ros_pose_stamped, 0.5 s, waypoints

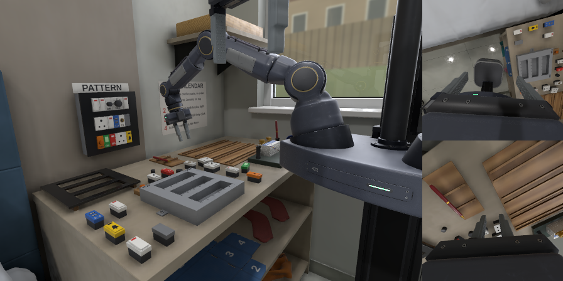R 227 -690 886, -15 24 -96, -98 6 17, 28. L 444 -34 1147, 0 0 -100, 0 -100 0, 110. Base. Camera 680 239 1093, -53 -82 -21, -84 54 -3
right_pose: {position: {x: 0.2266, y: -0.6899, z: 0.8857}, orientation: {x: -0.671, y: 0.728, z: 0.139, w: 0.028}}
right_gripper: {position: 0.0284}
left_pose: {position: {x: 0.4445, y: -0.0344, z: 1.1469}, orientation: {x: -1.000, y: 0.000, z: 0.001, w: 0.001}}
left_gripper: {position: 0.1100}
base: {forward: 0.0000, left: 0.0000, turn_left: 0.000}

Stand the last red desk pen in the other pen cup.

right_pose: {position: {x: 0.3259, y: -0.7209, z: 0.8416}, orientation: {x: -0.791, y: 0.598, z: 0.035, w: 0.121}}
left_pose: {position: {x: 0.4445, y: -0.0343, z: 1.1469}, orientation: {x: -1.000, y: 0.000, z: 0.001, w: 0.001}}
base: {forward: -0.0002, left: 0.0000, turn_left: 0.000}
